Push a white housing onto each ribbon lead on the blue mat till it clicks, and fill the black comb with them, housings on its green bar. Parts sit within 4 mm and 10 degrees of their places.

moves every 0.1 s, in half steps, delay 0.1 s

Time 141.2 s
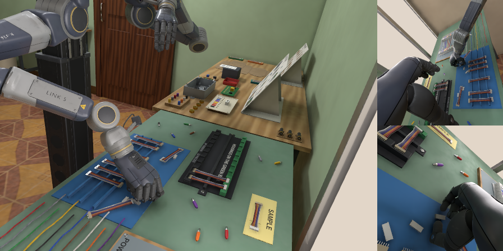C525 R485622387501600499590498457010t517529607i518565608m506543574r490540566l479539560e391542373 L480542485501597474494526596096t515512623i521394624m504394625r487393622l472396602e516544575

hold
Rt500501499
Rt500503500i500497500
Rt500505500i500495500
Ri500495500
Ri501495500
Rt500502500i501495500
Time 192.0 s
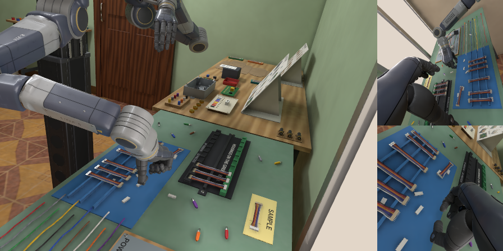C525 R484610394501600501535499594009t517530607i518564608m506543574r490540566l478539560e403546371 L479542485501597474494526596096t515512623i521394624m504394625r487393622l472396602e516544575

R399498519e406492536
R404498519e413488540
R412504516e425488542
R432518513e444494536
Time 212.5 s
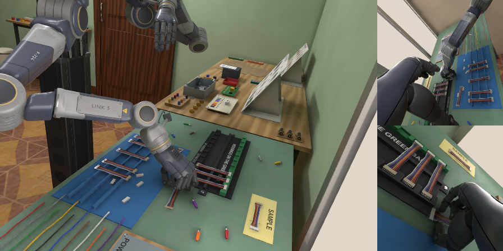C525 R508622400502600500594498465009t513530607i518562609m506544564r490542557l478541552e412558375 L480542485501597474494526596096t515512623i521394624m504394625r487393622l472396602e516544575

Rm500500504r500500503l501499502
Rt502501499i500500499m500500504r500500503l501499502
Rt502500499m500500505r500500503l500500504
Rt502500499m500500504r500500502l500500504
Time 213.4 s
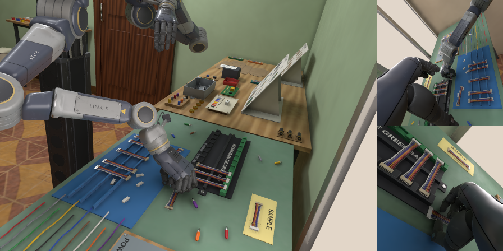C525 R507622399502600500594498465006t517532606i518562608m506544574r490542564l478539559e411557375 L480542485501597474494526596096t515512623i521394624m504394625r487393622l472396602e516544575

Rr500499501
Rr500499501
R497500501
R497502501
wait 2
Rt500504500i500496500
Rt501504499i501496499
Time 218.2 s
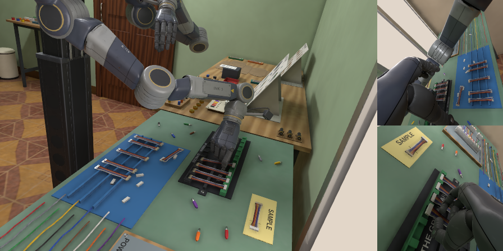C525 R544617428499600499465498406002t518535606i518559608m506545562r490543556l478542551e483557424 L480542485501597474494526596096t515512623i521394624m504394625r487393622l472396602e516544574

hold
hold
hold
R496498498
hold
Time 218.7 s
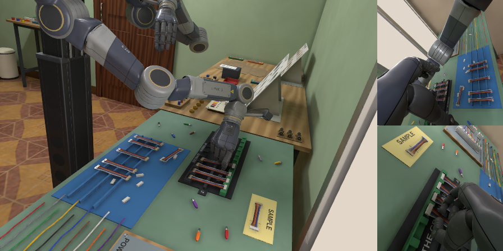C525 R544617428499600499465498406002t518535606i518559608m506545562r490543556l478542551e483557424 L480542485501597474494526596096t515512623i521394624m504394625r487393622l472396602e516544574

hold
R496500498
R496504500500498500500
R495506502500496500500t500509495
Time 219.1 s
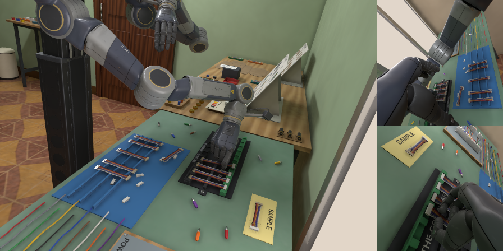C525 R544617428499600499465498406002t518535606i518559608m506545562r490543556l478542551e483558423 L480542485501597474494526596096t515512623i521394624m504394625r487393622l472396602e516544574

R496508500498496499500
R496508498
hold
hold
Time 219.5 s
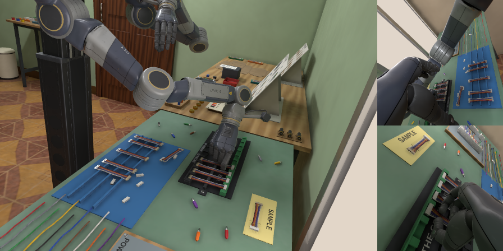C525 R543619428499600498467498406002t518535606i518559608m506545562r490543556l478542551e482558423 L480542485501597474494526596096t515512623i521394624m504394625r487393622l472396602e516544574

hold
Rt500505498i501495498
Rt500500499i500499500
Rt500498500i500502500
Rt500496501i500503500
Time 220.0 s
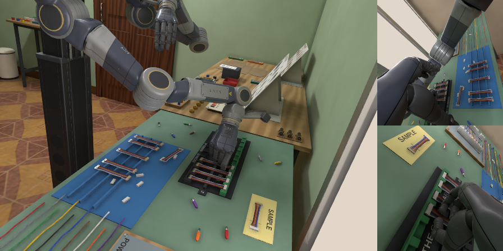C525 R543619428499600498467498406002t518535606i518559608m506545562r490543556l478542551e482559423 L480542485501597474494526596096t515512623i521394624m504394625r487393622l472396602e516544574

Rt500495500i499505500m500500501
Rm500499505r500500503l500499501
Rm500498507r500498506l501498505
Rt499499500m500498507r500496505l500499504
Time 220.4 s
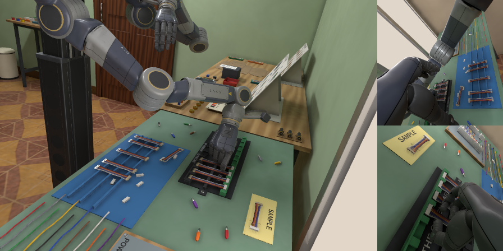C525 R543619428499600498467498406009t518530606i518564608m506544564r490543556l478541551e482559423 L480542485501597474494526596096t515512623i521394624m504394625r487393622l472396602e516544574

Rm500500506r500498505l500499503
R497498501m500501504r500501503l501498503
R497490501m500501503r500501503
R498480499r500500502l501499502
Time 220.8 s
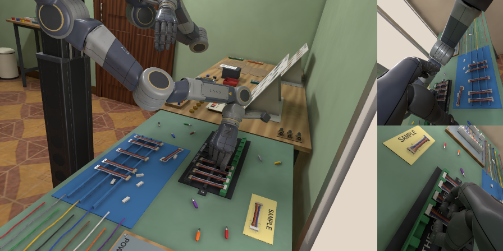C525 R543619428499600498467498406009t517530606i518564608m506543572r490541563l478539556e482559423 L480542485501597474494526596096t515512623i521394624m504394625r487393622l472396602e516544574

R498478499
R498482499r500499501l500501501
R493478487500496500500
R485470469502488501500r500500501l500501501
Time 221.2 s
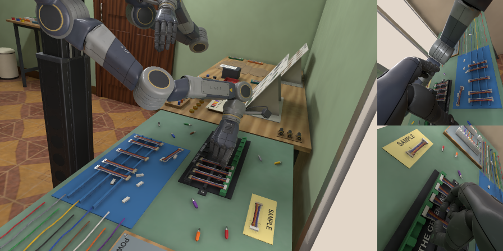C525 R543615428500600498467498406010t517529606i518564608m506543574r490540565l479538558e483558422 L480542485501597474494526596096t515512623i521394624m504394625r487393622l472396602e516544574

R474474447502478501500e468506428
R463486426500470500500l500500501e449512409
R450496415500464500500e427520402
R440500413500460500500e411520403
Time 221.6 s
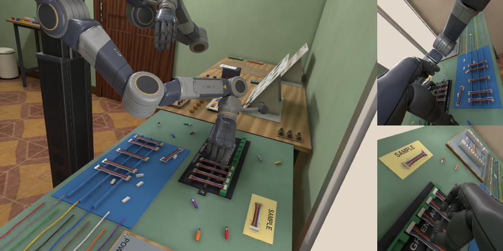C525 R539610418500600498482498402010t517529606i518564608m506543574r490540566l479539559e476559408 L480542485501597474494526596096t515512623i521394624m504394625r487393622l472396602e516544575

R431498418500460500500e399518410
R421498426500462500500e387514419
R414500436500462500500e378508431
R408498444500464500500e370500442
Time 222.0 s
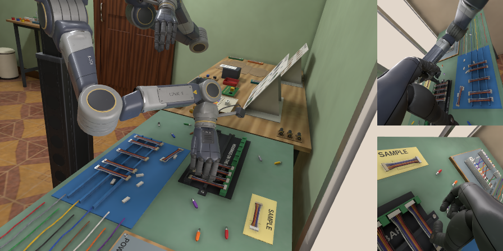C525 R524611400500600498512498401010t517529606i518564608m506543574r490540566l479539560e453563388 L480542485501597474494526596096t515512623i521394624m504394625r487393622l472396602e516544574

R402498450500468500500e364494452
R398498457500470500500e360486464
R398498461500470500500e356474477
R396498465500472500500e354460490
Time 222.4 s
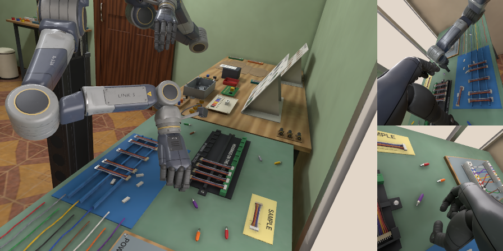C525 R503611389501600498538498407010t517529606i518564608m506543574r490540566l479539560e423562377 L480542485501597474494526596096t515512623i521394624m504394625r487393622l472396602e516544574

R396502469500474500500e357450501
R400508474500474500500e365442514
R414518479500478500500e390444523
R435528486500484500500e429446514
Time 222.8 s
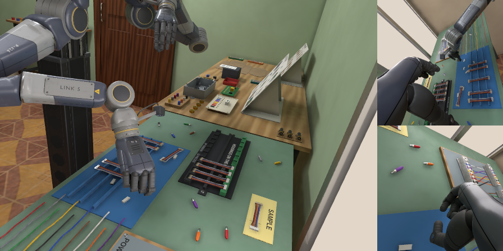C525 R479612381501600498559498419010t517529606i518564608m506543574r490540566l479539560e386549378 L479542485501597474494526596096t515512623i521394624m504394625r487393622l472396602e516544574

R459528492502492501500e468456501
R481514497e490476497
R496502500500500500500
hold
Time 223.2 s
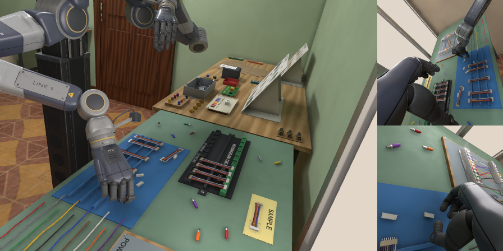C525 R471617380501600499563499422010t517529606i518564608m506543574r490540566l479539560e381543379 L480542485501597474494526596096t515512623i521394624m504394625r487393622l472396602e516544574

hold
hold
hold
R502500501
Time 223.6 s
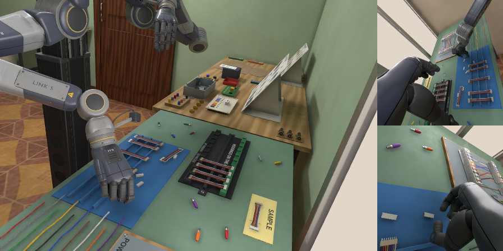C525 R471616380501600499563498422010t517529606i518564608m506543574r490540566l479539560e381543379 L480542485501597474494526596096t515512623i521394624m504394625r487393622l472396602e516544574

hold
hold
hold
R508506511500502500500
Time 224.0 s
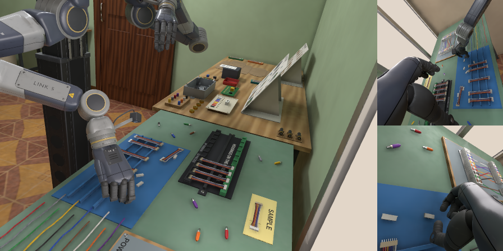C525 R472617380501600499563498422010t517529606i517564608m506543574r490540566l479539560e382543379 L480542485501597474494526596096t515512623i521394624m504394625r487393622l472396602e516544574

R516516517
R513520514500502500500
R503518506
R499512502
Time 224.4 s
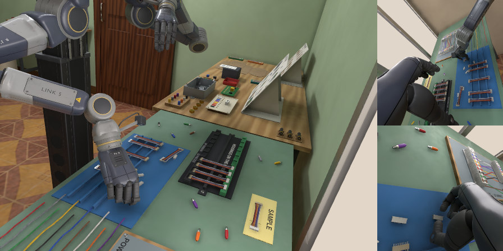C525 R474620382501600499562499422010t517529606i518564608m506543574r490540566l479539560e385548379 L480542485501597474494526596096t515512623i521394624m504394625r487393622l472396602e516544574

R497508501
hold
R499500502
R499500502
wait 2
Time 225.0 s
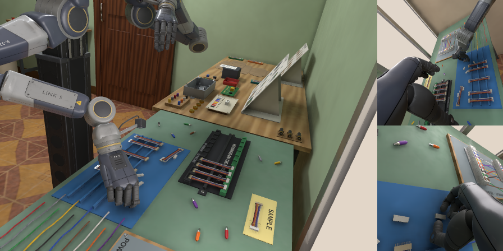C525 R474622382501600499562498421010t517529606i518565608m506543574r490540566l479539560e385549379 L480542485501597474494526596096t515512623i521394624m504394625r487393622l472396602e516544574

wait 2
Ri500501500
hold
R499500502
hold
R499500502
hold
Rt500502500i500498500
Rt500505500i500495500
hold
Ri500495500
Ri500495500
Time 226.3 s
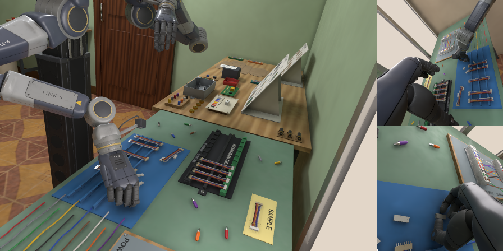C525 R474622382501600499562498422003t517534606i518560607m506543574r490540566l479539560e385549379 L480542485501597474494526596096t515512623i521394624m504394625r487393622l472396602e516544574

Rt500501500
Rt500502500i500495500
Rt500503500i500495500
Rt500503500
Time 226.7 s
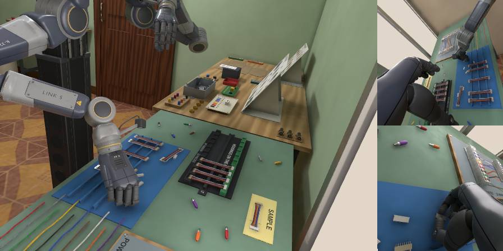C525 R474622382501600499562498421000t517536606i519556608m506543574r490540566l479539560e385549379 L480542485501597474494526596096t515512623i521394624m504394625r487393622l472396602e516544574

Rt500499500i500499500
R496502503t500500499i500498499m500500499r500500498l500501499
Rm500500497r500500497l501501498
Rt501502499l501500497
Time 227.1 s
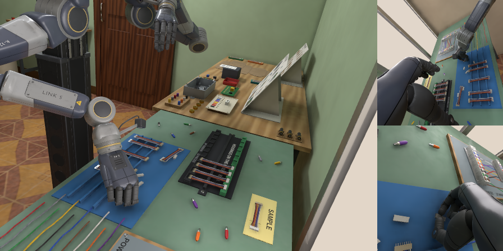C525 R474622382501600499562498421000t517536606i519555608m507543573r490540565l479539559e385549379 L480542485501597474494526596096t515512623i521394624m504394625r487393622l472396602e516544574

R499498502m500500497r500500497l500500497
R499494502m500500497
R499488502i500498499r500501498
R499482502l500501499
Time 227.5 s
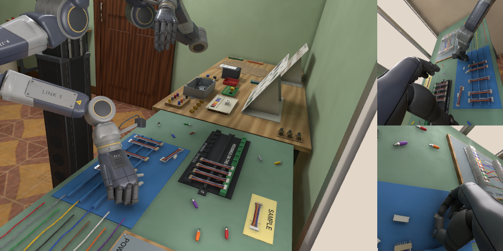C525 R474621382501600499562498422000t518536606i519555608m507544569r490541562l478540556e385549379 L480542485501597474494526596096t515512623i521394624m504394625r487393622l472396602e516544574

R497484501
hold
Rt500502499
hold
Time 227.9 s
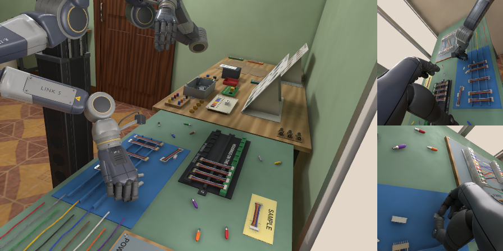C525 R474619382501600499562498422000t518536606i519555608m507544569r490541561l478540555e384548379 L480542485501597474494526596096t515512623i521394624m504394625r487393622l472396602e516544574

Ri501497499
R499492502t500504498i501496498m500500498r499500498l500500499
R501482503m500500497r499500497l500501498
R512470504500510500500t500505498i500495497m500500497e522502489
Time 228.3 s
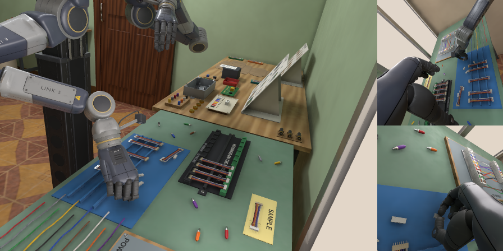C525 R474617382501600499562498421000t518536606i519554608m507544567r490541559l478541554e384547378 L480542485501597474494526596096t515512623i521394624m504394625r487393622l472396602e516544574

R523460508500524500500m500500497r500501498l501501498e546522486
R543470514500542500500m500501498r500501498e586560492
R560486519500560500500m500501498l500500498e626588502
R567498522499568502500e647592517
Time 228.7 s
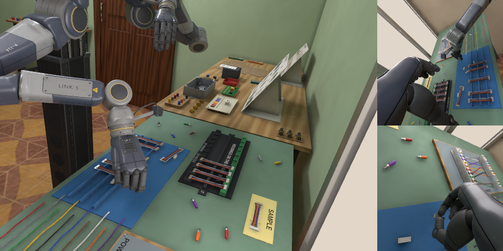C525 R483611384501600499535499406000t517536606i519554608m507544564r490542557l478542552e402558377 L479542485501597474494526596096t515512623i521394624m504394625r487393622l472396602e516544574

R566502524499570502500e649576532
R565510523500570500500e640556543
R565520523498568499500e629536546
R552530521497554501500r500501499e602518539
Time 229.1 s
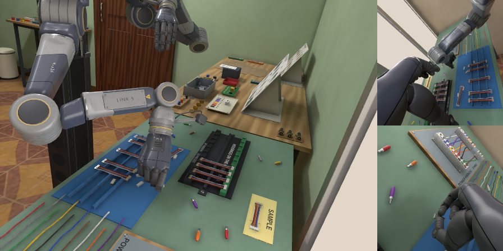C525 R498614389500600499483499401000t517536606i519554608m507545563r490542557l478541551e432571385 L480542485501597474494526596096t515512623i521394624m504394625r487393622l472396602e516544574

R537536515499538502500e567510531
R520530506500522500500e534506521
R505522503e509504509
R499516502
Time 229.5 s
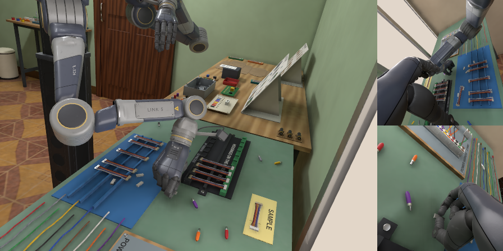C525 R504620391499600498464498407000t517536606i519554608m507545563r490543556l478541551e441573390 L480542485501597474494526596096t515512623i521394624m504394625r487393622l472396602e516544574

R497514501
R498510499
hold
hold
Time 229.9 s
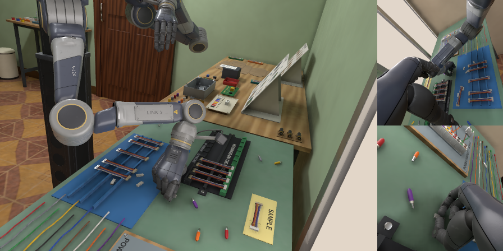C525 R503622391499600498465498406000t517536606i519554608m507545563r490543556l478541551e441573390 L480542485501597474494526596096t515512623i521394624m504394625r487393622l472396602e516544575

R500502500
R498500499
hold
hold
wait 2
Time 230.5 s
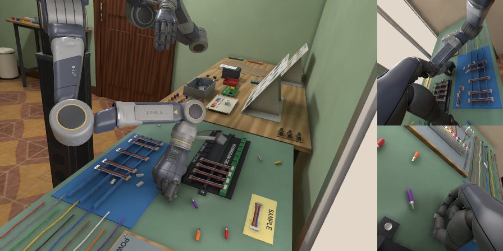C525 R503622391499600498465498406000t517536606i519554608m507545563r490543556l478541551e441573390 L480542485501597474494526596096t515512623i521394624m504394625r487393622l472396602e516544575

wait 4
Rt500502499i500497498
R499500502t500501500i500499500
Rt500499500i500501500
Rt500497500i500503500
Rt500495500i499505500
